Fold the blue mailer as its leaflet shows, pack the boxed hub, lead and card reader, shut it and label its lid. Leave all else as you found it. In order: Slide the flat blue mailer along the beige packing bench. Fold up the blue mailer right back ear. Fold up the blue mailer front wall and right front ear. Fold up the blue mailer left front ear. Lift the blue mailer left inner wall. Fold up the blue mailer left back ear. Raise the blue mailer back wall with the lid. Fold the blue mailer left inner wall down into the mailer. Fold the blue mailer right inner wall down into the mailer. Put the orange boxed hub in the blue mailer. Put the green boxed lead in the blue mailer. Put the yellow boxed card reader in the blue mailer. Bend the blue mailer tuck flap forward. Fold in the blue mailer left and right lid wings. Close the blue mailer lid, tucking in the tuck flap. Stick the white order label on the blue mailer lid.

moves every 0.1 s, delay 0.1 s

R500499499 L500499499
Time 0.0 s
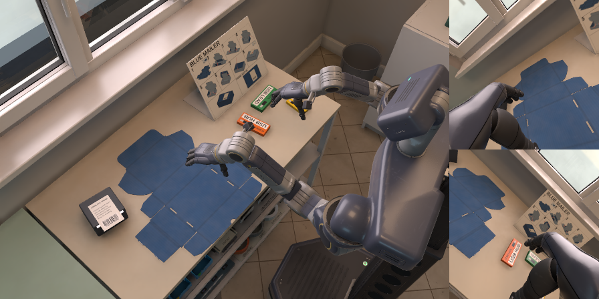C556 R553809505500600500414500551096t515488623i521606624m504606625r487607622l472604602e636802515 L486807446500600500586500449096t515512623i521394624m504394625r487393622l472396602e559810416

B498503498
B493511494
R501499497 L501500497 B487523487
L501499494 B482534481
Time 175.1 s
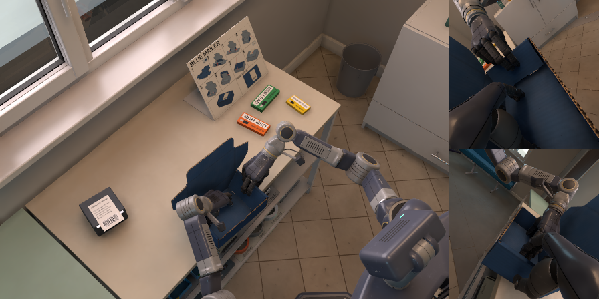C556 R523851449482597482431474432033t515526624i524574625m507574625r490541563l479539557e617833459 L493860429500600503435503424096t515508623i524397625m506397626r490460566l478461559e494834341

Lm500511502
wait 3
Lm500510501
hold
hold
Lt502497500m501510502
hold
L499514496496500501500
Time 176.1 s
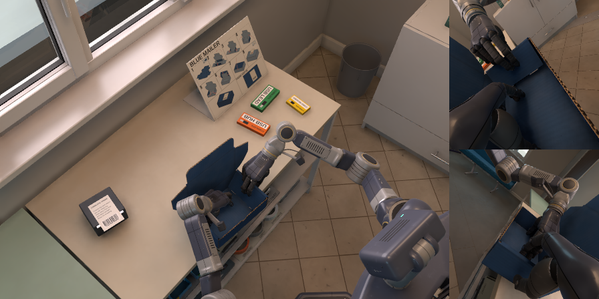C556 R523851449482597482431474432033t515526624i524574625m507574625r490541563l479539557e617833459 L493860429500600503435502424096t515508623i524397625m506397625r490460566l478461559e494834341

Rt500502499i499494499m500495499
Lt502497501
hold
Rt500501500 Lt502497501
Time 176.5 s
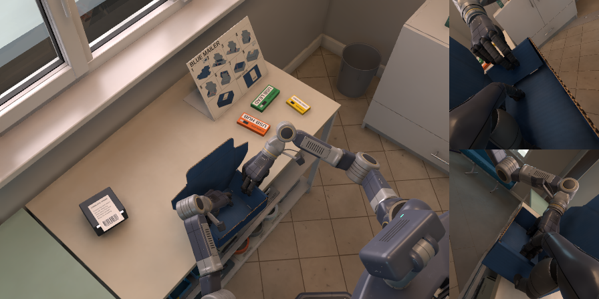C556 R523851449482597482431474432030t516528623i524573625m507572625r490541563l479539557e617833459 L493860429500600503435502424096t515508623i524397625m506397625r490460566l478461559e494834341

Rt500502500i500494499m499495499 Lm501510503
Rt500503500l500501500
Rt500504499i499493499m500494499r500500499l500501499
Rt500505499i499492499m500493499
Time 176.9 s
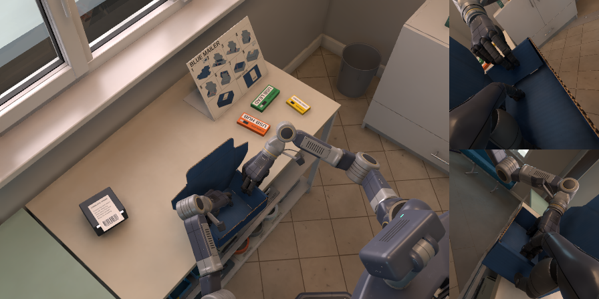C556 R523851449482597482431474432026t516530623i524571625m506571625r490541563l479540557e617833459 L493860429500600503435502424096t515508623i524397625m506397625r490460566l478461559e494834341

Rt500505499i499492499m500493498
Rt500506499i499492499m500493498r500500499
Rt501507499i499491499m500492498
Rt501508498i499491498m500492498l500500499
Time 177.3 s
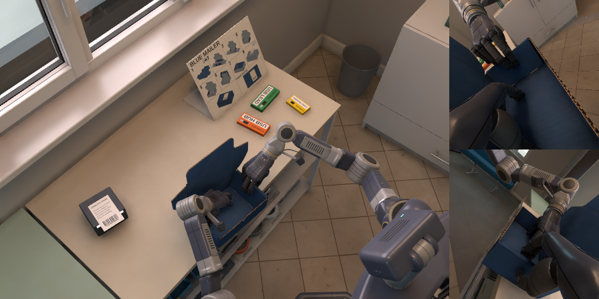C556 R523851449482597482431474432019t516534622i523568625m506568625r490541562l479540556e617833459 L493860429500600503435502424096t515508623i524397625m506397625r490460566l478461559e494834341

Rt501509497i499490498m499492498
Ri499492498r500500499
R498499498500501500500t500503499i500497499m500498499 Lm500509502
R496498495501503499500t500499500i500501500m501501500r500500501l500500501
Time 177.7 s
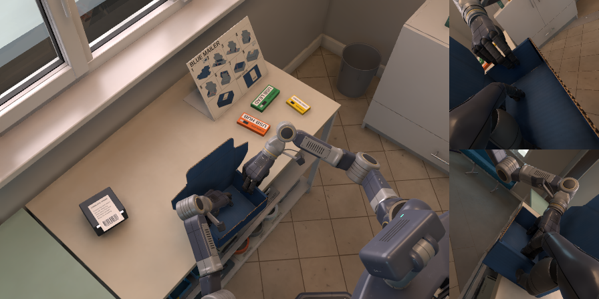C556 R523851450482597482431474432013t516536622i523564625m506564625r490541561l478540555e617833459 L493860429500600503435503424096t515508623i524397625m506397625r490460566l478461559e494834341

R494498492501504499500t500499500i500503500m501503500r500500501e500496502 Lt503497501
R493499491501504498500t500499500i500504500m500503500
R495500493501503499500i500503500m500503500
Rt501507499i500499500m500499500
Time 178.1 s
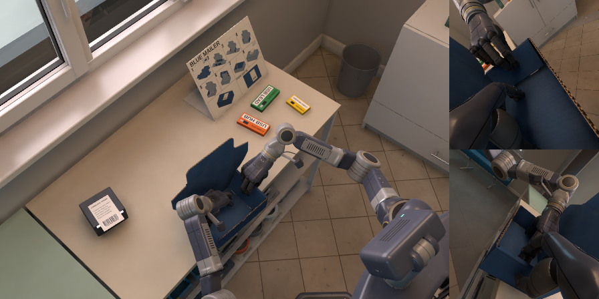C556 R522850448483597485427477436025t515528624i523567625m507567624r490541562l478540556e618831460 L493860429500600503435503424096t515509623i524397625m506398625r490460566l478461559e494834341

R498502497500500499500t501502500i500501500m500501501r500499504l501499504 Lm501508502
R499503498501500498500t502509499i500497500m499498500l501499503 Lm501507502
R500503499502501497500t503522494i499491498m499492497r499500500l501500500
R500503499502501497500t505536486i498484495m499485494r500500497l500500497 Lt503497500
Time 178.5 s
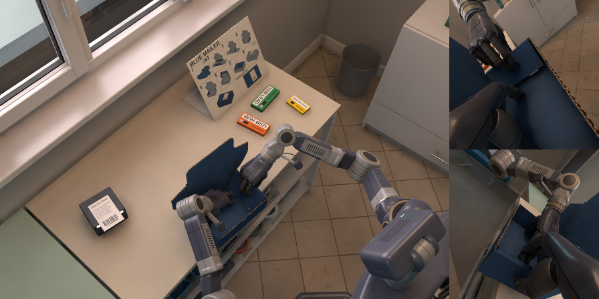C556 R521850447484598486426479436029t514525624i523568625m506568625r491540565l479539559e617831460 L493860429500600503435503424096t515508623i524397625m506398625r490460566l478461559e494834341

R500503499501500498500t506540481i498482493m499482492r500500497
R499502498501500499500i499487495m500488495r500500497l501500498 L499514496
R498501498500499500500t505536482i499486495m500487494r500500497l501501498 Lm500506502
R499501498499498501500l501501498
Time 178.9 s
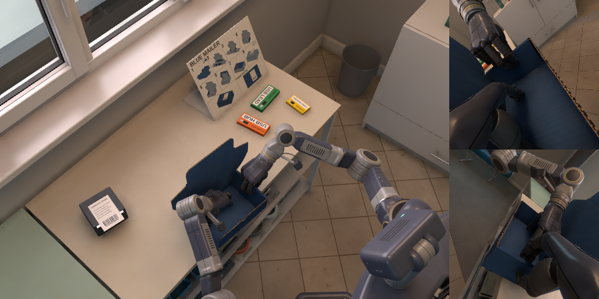C556 R522851448487599489424483437012t515534622i523560623m506561622r490540561l479539556e617830460 L493860429500600503435502424096t516508623i524397625m507398625r490460566l478461559e493834341

R499501498498498501500r500501497l500500498
R500501499498497501500l500500498 Lt501498501m500506503
R500501499498497502500
R500501499499497502500i497485494m499486494r499501498l500501498
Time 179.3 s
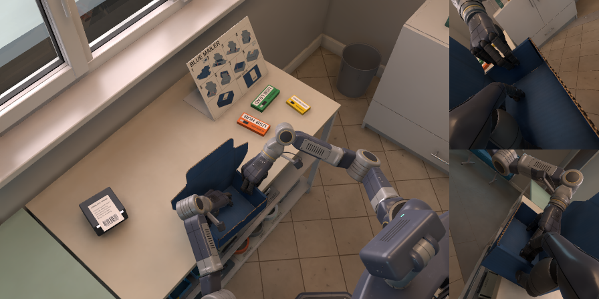C556 R523851449486598487427481435012t515535622i524561624m507561623r490541558l479540553e617831460 L493860429500600503435502424096t516508623i524397625m506398625r490460566l478461559e493834341

R500501499499497501500 Lt501498500m501505502
R500501499498497501500
Rt504533483r500502499l500501499 Lt501498500
R500501499 Lt501497501m500505502
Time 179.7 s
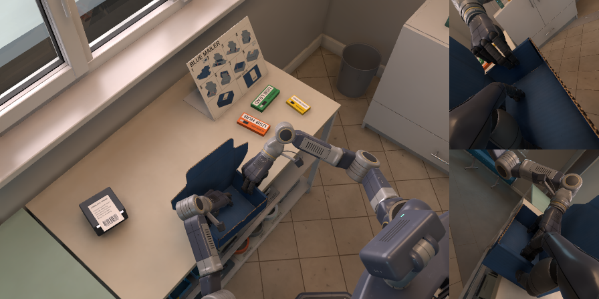C556 R523851449484598485429478433011t516535622i523561624m507561623r490542556l478541551e617831460 L493860429500600503435503424096t516507623i524397625m507397626r490460566l478461559e493834341

Lm500505502
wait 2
Lt501498500
Lm500504502
Rt503533483
R500501499499499501500
R501500500497499503500
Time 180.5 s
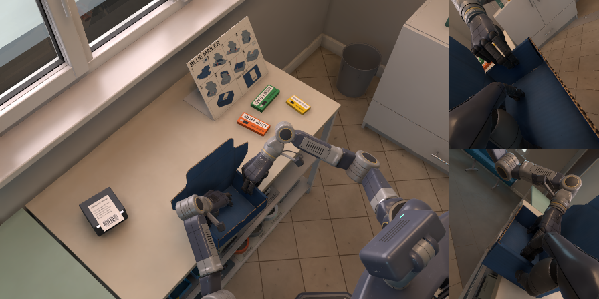C556 R523851449484598485429478433011t515535622i523561624m507561623r490543556l478542551e617831460 L493860429500600503435502424095t516507623i524397625m506397625r490460566l478461559e493834341

R501500500495500505500
R501500500494500507500
R501500500494500507500 Lt501497501
R501499500493500507500t502532484i498483493m499485493
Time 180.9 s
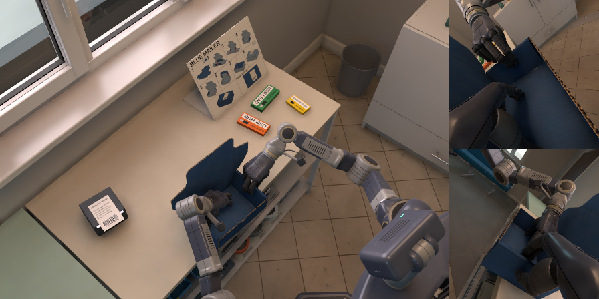C556 R523851449476595478432468434011t515536622i523562624m507562624r490543556l478542551e619836458 L493860429500600503435502424096t516507623i524397625m506397625r490460566l478461559e493834341

R501499500493500507500
R501499500493500507500 Lm500504501
R500498500493499507500t502530484i498482492m498483491e503507496
R500498500496499505500 Lt502498500
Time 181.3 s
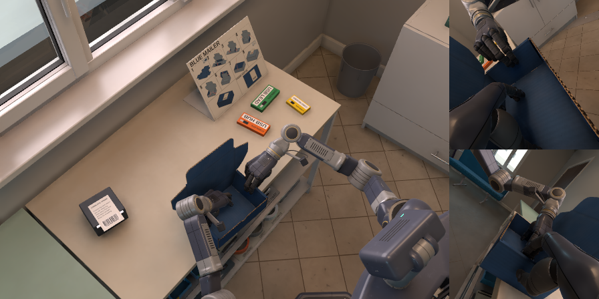C556 R523851449469590470435457438011t515537622i523563625m507563625r490543556l478542551e621840456 L493860429500600503435502424096t516507623i524397625m506397625r490460566l478461559e493834341

R499498499498500503500 Lm500503502
Rt501529486
Lt502497501
hold
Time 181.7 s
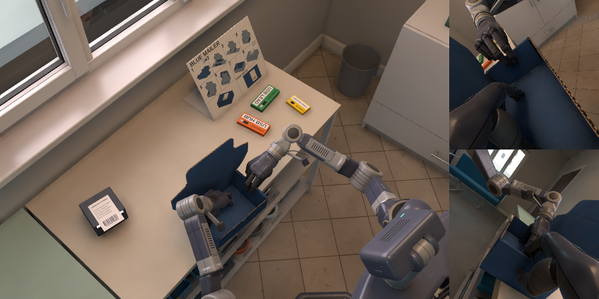C556 R523851449466588467437452439011t515537621i522563625m506563625r490543556l478542551e621841456 L493860429500600503435502424096t516507623i524397625m506397625r490460566l478461559e493834341

hold
hold
hold
Lt502498500m500502503
